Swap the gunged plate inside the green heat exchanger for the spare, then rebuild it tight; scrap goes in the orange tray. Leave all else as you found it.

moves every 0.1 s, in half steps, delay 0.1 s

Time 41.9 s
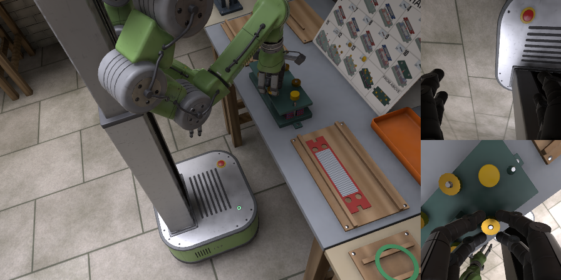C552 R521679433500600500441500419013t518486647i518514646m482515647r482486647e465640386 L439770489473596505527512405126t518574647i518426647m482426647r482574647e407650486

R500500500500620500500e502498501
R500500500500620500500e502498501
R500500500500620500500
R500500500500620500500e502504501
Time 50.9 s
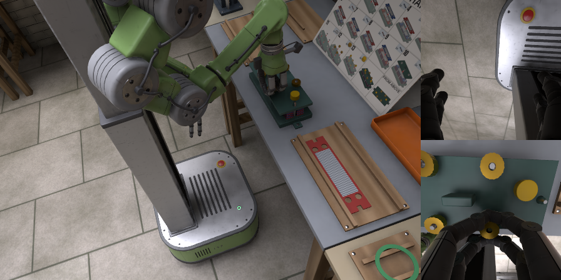C552 R521680433500600500554500416000t520497645i518502643m482501644r482496645e463633385 L439770489473596505527512405126t518574647i518426647m482426647r482574647e407650486

R499500502500426500500t498523484i500469478m500468477r500534475
R499500502500472503500t498505496i500491495m500492495r500512493
Rt499491501i500510503m500511502r500493501
Rt499490501i500512503m500514502r500489501
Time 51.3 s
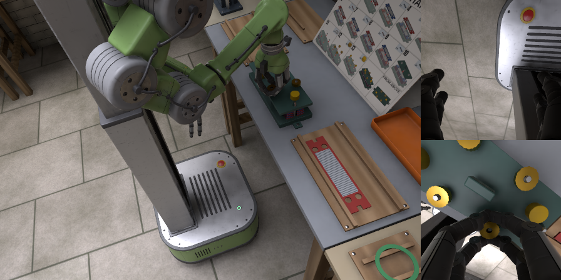C552 R521680433499600500579501438000t520495644i518503643m482503644r482496644e463631385 L439770489473596505527512405126t518574647i518426647m482426647r482574647e407650486

Rt499489502i500514504m500514503r500488502
Rt499494501i500510502m500510502r500491501
Rt499498501i500503501m500503501r500497501
Rt499497500i500503500m500503500r500497500
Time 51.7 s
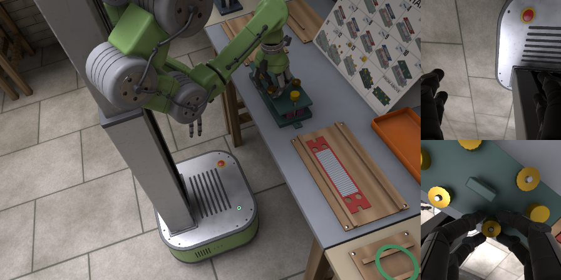C552 R521680433499600500579501438015t519485647i518516647m482516647r482484646e463631385 L439770489473596505527512405126t518574647i518426647m482426647r482574647e407650486

R500492500t500492500i500507500m500507500r500493500
R500486500r500493500e500500500
R497484498500504500500e498502499
R493486492500510500500e495506496 Le497500500
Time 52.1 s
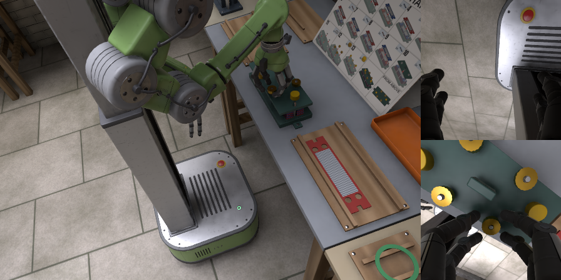C552 R521678433499600500578501438029t519477647i518522647m482522647r482478647e464631385 L439770489473596505527512405126t518574647i518426647m482426647r482574647e407650486

R487490487500520500500
R484498485500526500500
R487508487500520500500
R493512492500510500500
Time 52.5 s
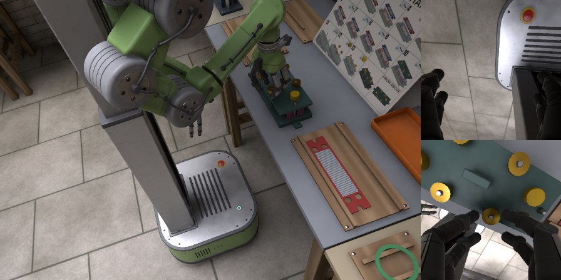C552 R518677431500600501569501427031t519477647i518523647m482523647r482477647e461632383 L439770489473596505527512405126t518574647i518426647m482426647r482574647e407650486

R497514498
R500514500
hold
hold
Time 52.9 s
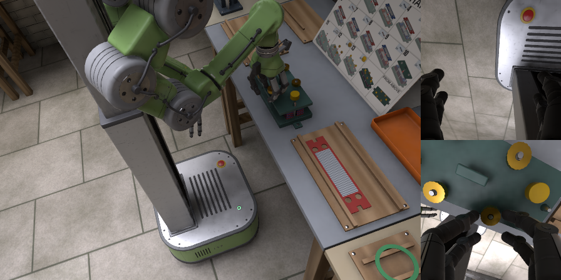C552 R518680430500600500567501426031t519477647i518523647m482523647r482477647e460634382 L439770489473596505527512405126t518574647i518426647m482426647r482574647e407650486

hold
Rt500503500i500496500m500497500r500503500
Rt500505500i500494500m500495500r500505500
Rt500505500m500495500r500505500
Rt500501500i500499500m500495500r500505500
Ri500499499m500495500r500505500
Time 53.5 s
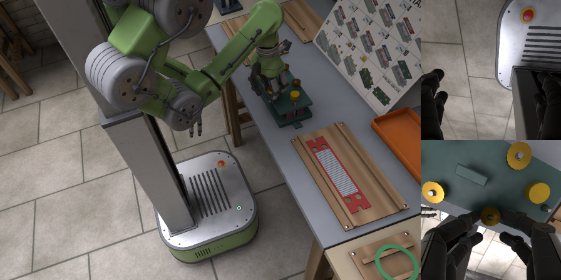C552 R518680430500600500567501426025t519480647i518520647m482519647r482481647e460634382 L439770489473596505527512405126t518574647i518426647m482426647r482574647e407650486

Rm500495500r500505500
Rm500495500r500505500
Rm500495500r500505500
Rm500495500r500505500
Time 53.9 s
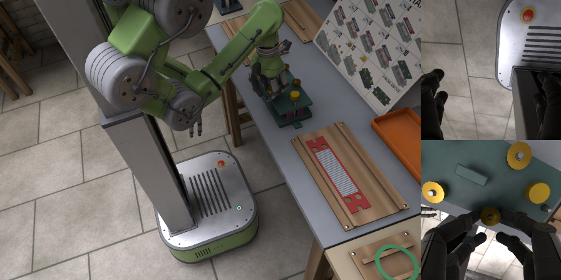C552 R518680430500600500567501426026t519479647i518521647m482513647r482487647e460634382 L439770489473596505527512405126t518574647i518426647m482426647r482574647e407650486

Rm500495500r500505500
Rm500495500r500505500
Rm500494500r500506500
Rt500511496i500485494m500487493r500513493
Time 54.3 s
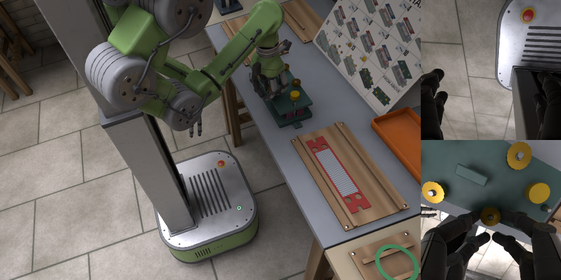C552 R518680430500600500567501426026t519479647i518521647m482508647r482492647e460634382 L439770489473596505527512405126t518574647i518426647m482426647r482574647e407650486

Rt500521491i500471487m500475484r500525484
R500500500498502499500t500528486i500462479m500466475r500534475
R500498500i500464480m500468477r500532477
R500496500i500464480m500468477r500532477
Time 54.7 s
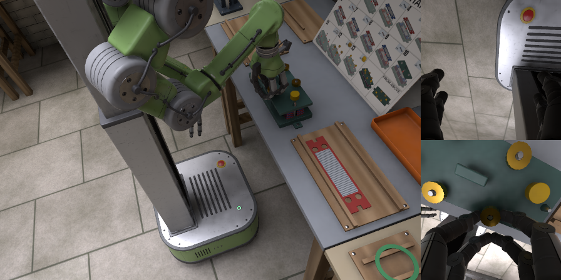C552 R518680430500600500567500425020t519482646i518518646m482505645r482495645e460634382 L439770489473596505527512405126t518574647i518426647m482426647r482574647e407650486

R500496500
R500496500
R500496500
R500496500
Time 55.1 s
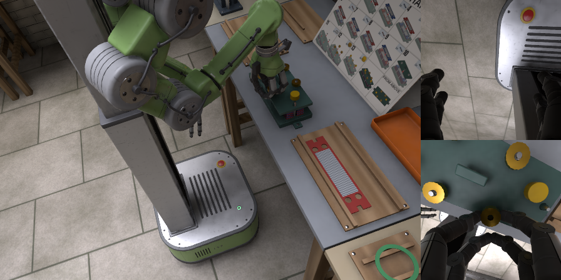C552 R518679430500600500566500425020t519482646i518518646m482505645r482495645e460633382 L439770489473596505527512405126t518574647i518426647m482426647r482574647e407650486

hold
hold
hold
R500484500
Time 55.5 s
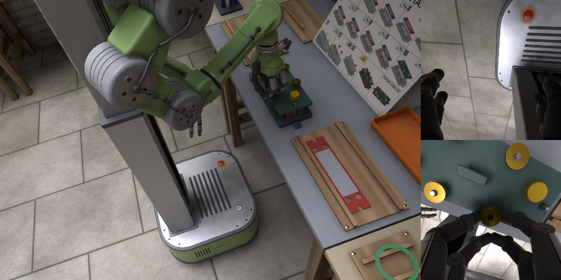C552 R518678430500600500566500425020t519482646i518518646m482505645r482495645e460633382 L439770489473596505527512405126t518574647i518426647m482426647r482574647e407650486

R500468500
R507464501500508500500
R516470499500520500500
R538482504500544500500
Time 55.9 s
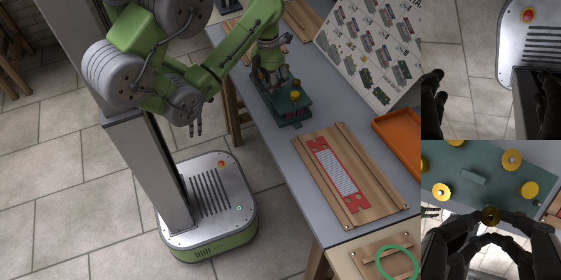C552 R518673430500600500563500422020t519482646i518518646m482505645r482495645e461631383 L439770489473596505527512405126t518574647i518426647m482426647r482574647e407650486

R559492505500568500500
R578498507500590500500
R588500507500602500500
R592500508498608499500e570504544
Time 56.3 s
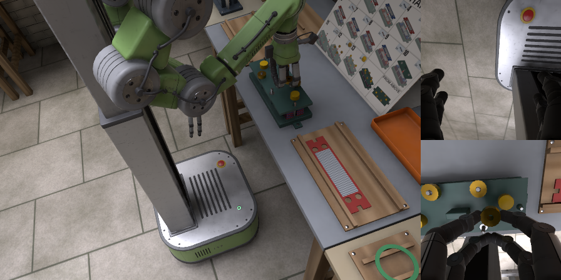C552 R531671431499600500515500401020t519482646i518518646m482505645r482495645e469632390 L439770489473596505527512405126t518574647i518426647m482426647r482574647e407650486

R594500507500610497500e569494538
R591498507500608497500e568490533
R589500506500608497500e570490531
R585506508500604497500e568500527 Le500498500
